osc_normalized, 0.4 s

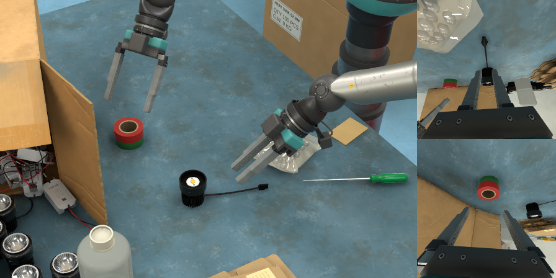R 604 -50 100, 55 36 -75, -55 84 0, 80. L 494 200 55, 65 -22 -73, 32 95 0, 25. Camera 1058 961 1000, -40 -62 -67, -85 53 2

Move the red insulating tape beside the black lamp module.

[0.004, 0.006, -0.051, 0.000, 0.000, 0.000, -1.00, 0.025, -0.012, -0.045, 0.000, 0.000, 0.000, 0.36]
